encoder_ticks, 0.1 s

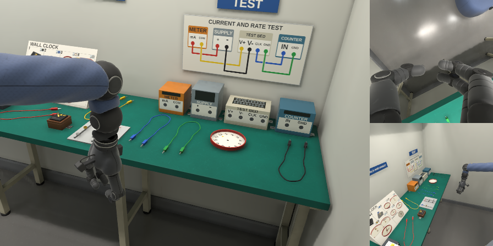R joints 78 86 -92 87 -74 10 10, 568 -781 65, 1 18 -98, 15 97 18, 26, tips 0 -25 159, 15 24 160, -15 24 160. Torso joints 747. Base. Camera 166 -1359 660, 71 52 -47, 61 -79 4
2931,3021,998,3032,1203,2159,2158,26,0,-25,159,15,24,160,-15,24,160,747,0,0,2048

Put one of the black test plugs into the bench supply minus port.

3024,3008,908,3023,1200,2145,2163,26,0,-25,159,15,24,161,-15,24,161,747,0,0,2048
